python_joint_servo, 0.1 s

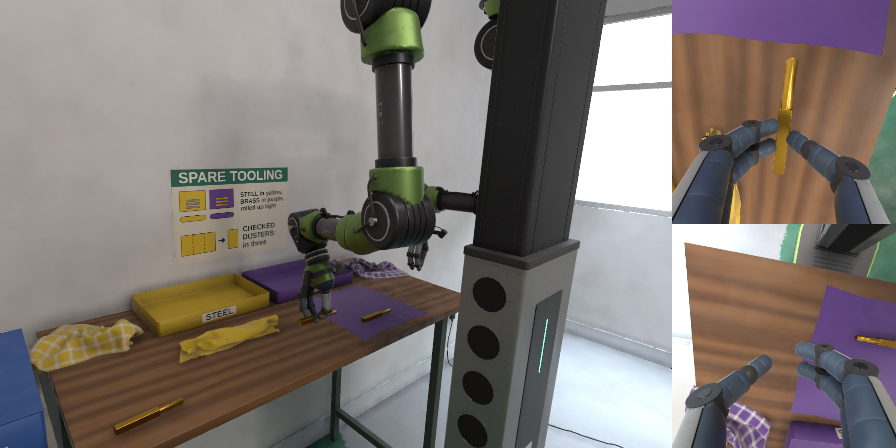R joints -10 -27 116 -40 -86 -93, 304 -251 963, 0 0 -100, -26 97 0, 25, tips 0 -21 145, 12 20 146, -12 20 147. L joints -9 -17 100 6 -114 10, 307 174 903, 16 -2 -99, -99 0 -16, 7, tips 0 11 144, 12 -13 146, -12 -14 146. Torso joints 839. Base. Camera -430 777 1344, 73 -66 -21, -66 -75 4
right.servo_j([-0.182, -0.465, 2.022, -0.694, -1.505, -1.623])
right.gripper.move(0.025)
right.move_thumb(0.000, -0.021, 0.145)
right.move_index(0.012, 0.020, 0.146)
right.move_middle(-0.012, 0.020, 0.147)
left.servo_j([-0.161, -0.290, 1.747, 0.105, -1.989, 0.168])
left.gripper.move(0.007)
left.move_thumb(0.000, 0.011, 0.144)
left.move_index(0.012, -0.013, 0.146)
left.move_middle(-0.012, -0.014, 0.146)
torso.move(0.839)
base.move(0.000, 0.000, 0.000)

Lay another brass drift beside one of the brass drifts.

left.servo_j([-0.343, -0.236, 1.698, 0.255, -1.976, 0.359])
left.gripper.move(0.000)
left.move_thumb(0.000, -0.011, 0.133)
left.move_index(0.012, 0.009, 0.136)
left.move_middle(-0.012, 0.005, 0.137)
